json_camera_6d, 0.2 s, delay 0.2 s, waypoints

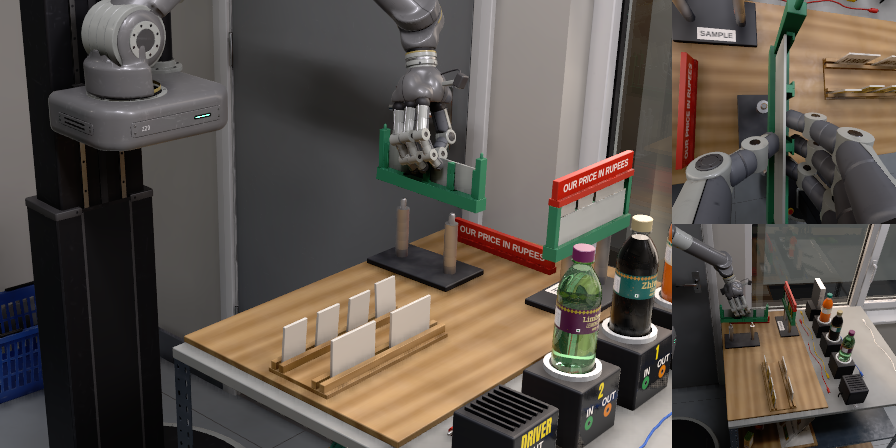R 173 -119 2069, 7 100 -3, -74 3 -68, 8, tips 0 -17 175, 30 8 177, 0 14 178, -30 6 176. Base. Camera 865, 1 -93 -36
{"arm": {"position": [0.173, -0.119, 2.069], "rotation": [0.673, -0.067, -0.737, -0.737, 0.028, -0.675], "gripper": 0.008, "thumb": [0.000, -0.017, 0.175], "index": [0.030, 0.008, 0.177], "middle": [0.000, 0.014, 0.178], "ring": [-0.030, 0.006, 0.176]}, "base": [0.000, 0.000, 0.000]}

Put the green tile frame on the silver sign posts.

{"arm": {"position": [0.172, -0.104, 2.097], "rotation": [0.712, -0.088, -0.696, -0.696, 0.034, -0.717], "gripper": 0.000, "thumb": [0.000, -0.010, 0.172], "index": [0.030, 0.006, 0.176], "middle": [0.000, 0.006, 0.175], "ring": [-0.030, 0.004, 0.176]}, "base": [0.000, 0.000, 0.000]}
